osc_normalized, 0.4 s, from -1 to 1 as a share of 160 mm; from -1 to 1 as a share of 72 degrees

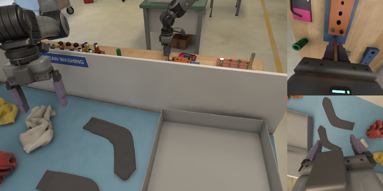R 598 -221 386, 24 0 -97, 0 -100 0, 94. L -32 278 107, 0 1 -100, 87 -49 -1, 17. Base. Camera 1017 15 727, -75 6 -66, 16 98 -9

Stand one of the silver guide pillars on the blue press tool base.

[0.000, 0.000, 0.000, 0.000, 0.000, 0.000, -1.00, 0.004, 0.001, -0.010, 0.000, 0.000, 0.007, 1.00, 0.000, 0.000, 0.000]
